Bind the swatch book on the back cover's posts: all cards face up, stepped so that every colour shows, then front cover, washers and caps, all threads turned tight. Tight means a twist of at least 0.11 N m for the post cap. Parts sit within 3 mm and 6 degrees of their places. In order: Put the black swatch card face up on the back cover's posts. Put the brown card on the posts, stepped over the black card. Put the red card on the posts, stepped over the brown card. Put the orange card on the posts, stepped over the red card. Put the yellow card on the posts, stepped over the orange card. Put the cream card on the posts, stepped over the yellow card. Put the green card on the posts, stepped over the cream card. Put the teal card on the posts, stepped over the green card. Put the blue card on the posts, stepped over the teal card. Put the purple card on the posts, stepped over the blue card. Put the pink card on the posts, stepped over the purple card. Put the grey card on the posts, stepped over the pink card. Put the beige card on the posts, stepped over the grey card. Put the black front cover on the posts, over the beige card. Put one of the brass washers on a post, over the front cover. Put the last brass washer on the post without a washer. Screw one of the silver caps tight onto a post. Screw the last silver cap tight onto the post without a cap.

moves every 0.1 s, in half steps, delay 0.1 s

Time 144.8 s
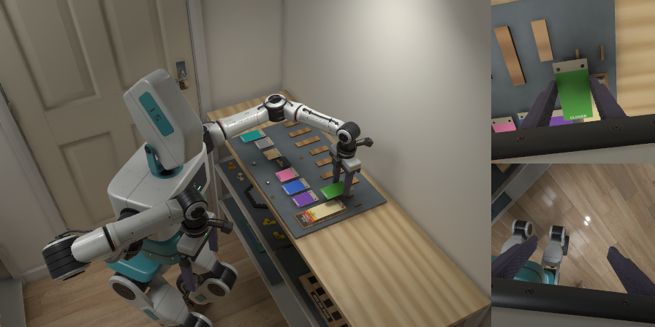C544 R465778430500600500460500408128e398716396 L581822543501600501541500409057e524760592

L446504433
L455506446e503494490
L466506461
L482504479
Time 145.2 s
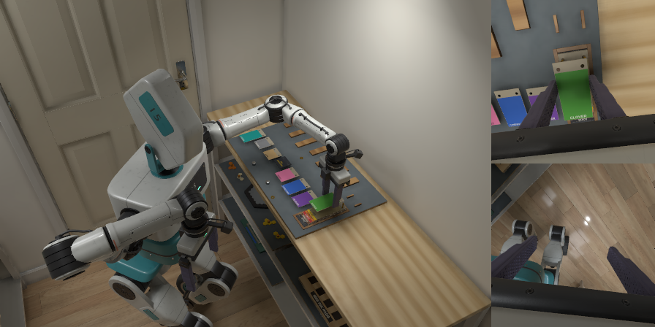C544 R465778430500600500460500408128e398715396 L570823529500600500541500409057e525759590

hold
hold
hold
L519502509
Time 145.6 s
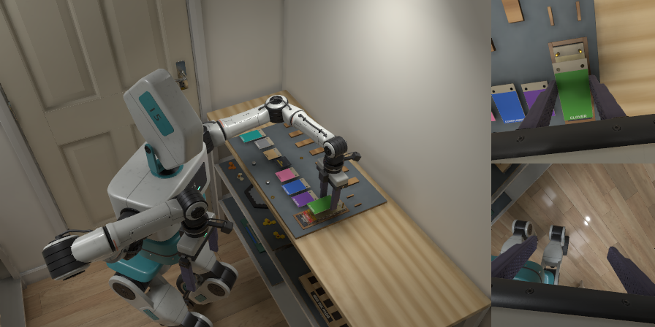C544 R465778430500600500460500408128e398716396 L569823529500600500541500409057e525759589

L533504515
L526506511
L511506504
L504508502
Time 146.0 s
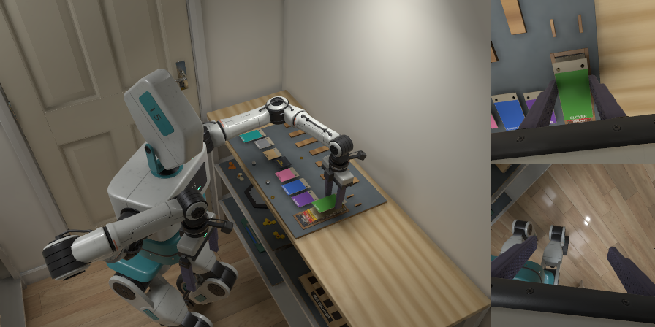C544 R465778430500600500460500408128e398716396 L574824531499600500541500409057e526760588

L503514500
L500520500
L500524500
L500524500
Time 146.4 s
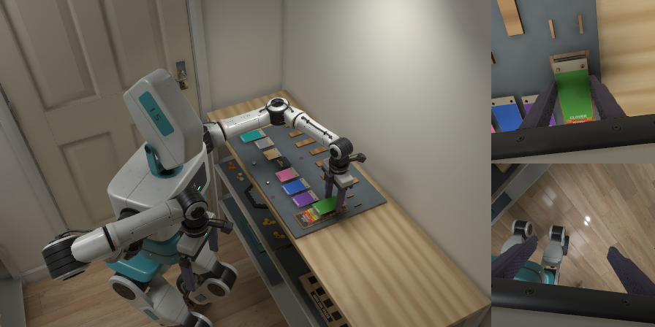C544 R465778430500600500460500408128e398716396 L574827531500600500541500409057e526761588

L500520500500500500510
L500510500500498500505
hold
hold
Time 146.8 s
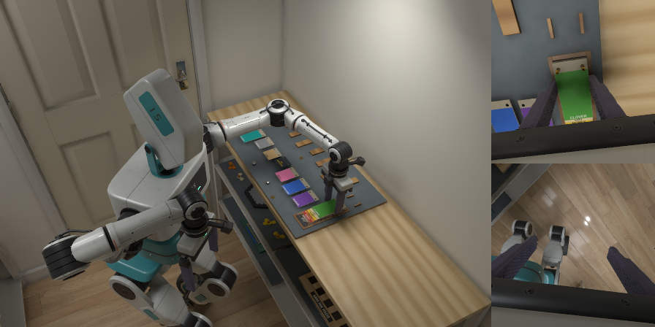C544 R465778430500600500460500408128e398716396 L574831531500600500542500409057e526763588

hold
hold
hold
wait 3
L496470505
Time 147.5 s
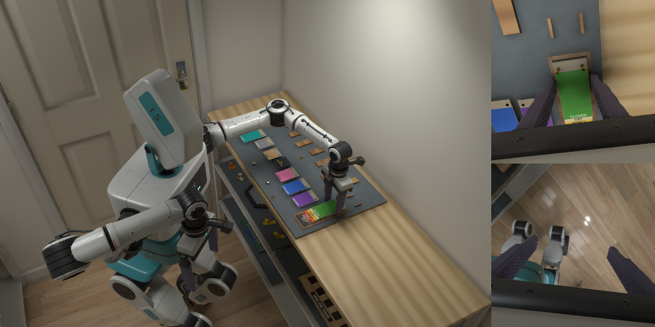C544 R465778430500600500460500408128e398716396 L574831531500600500542500409062e526763588

L490442517
L472452546e476480548
L453482574e459496580
L445498588500500500500e449506590
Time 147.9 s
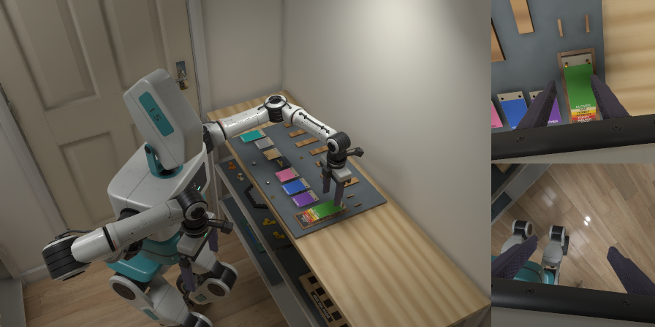C544 R465779429500600500460500408128e398716396 L571822536500600500542500409062e524760593

L444500589
L444500589
L444500589
L444500589
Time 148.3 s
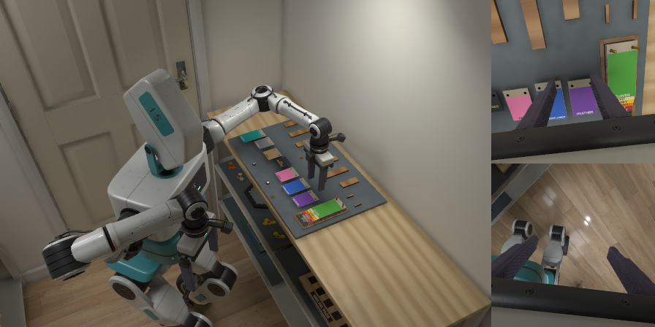C544 R465778430500600500460500408128e398716396 L559822555501600500542499409062e511762613

L442502590
L444502589
L445500590
L445500590
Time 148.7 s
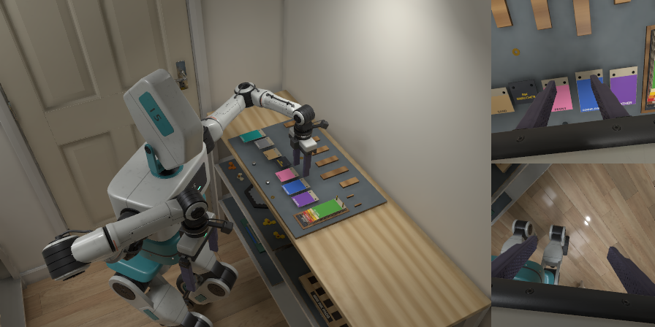C544 R465778430500600500460500408128e398716396 L547822575501600500542499409062e494768627

L444500589
L444500589e416534527
L445500588
L445502588e415520516
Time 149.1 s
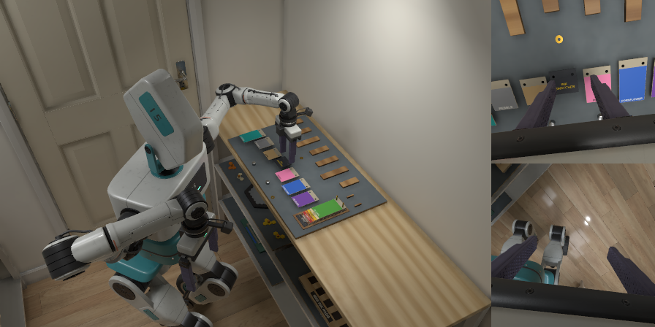C544 R465778430500600500460500408128e398716396 L535822594501600500542499409062e475775636

L444502589e410498512
L444500589e404478509
L445498588e410466502
L445498588e413458497
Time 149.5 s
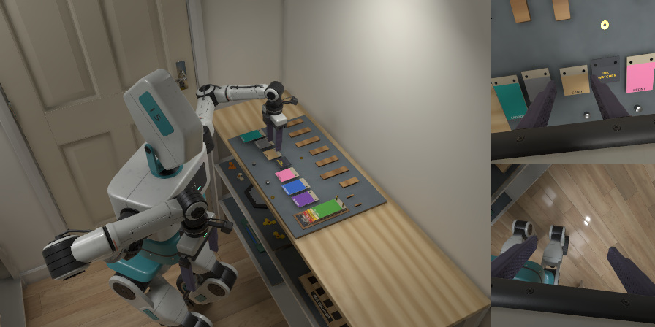C544 R465778430500600500460500408128e398716396 L522822614500600500542499409062e454776638

Re500500500 L445502588e417450489
L447510586e425466486
L451518578e445490486
L462526560e460506490
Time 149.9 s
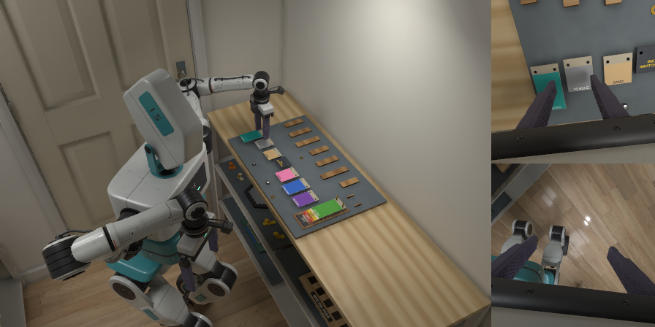C544 R465779429500600500460500408128e398716396 L510823633500600500542500409062e436767636

L475530541
L488520521
L495508506
hold
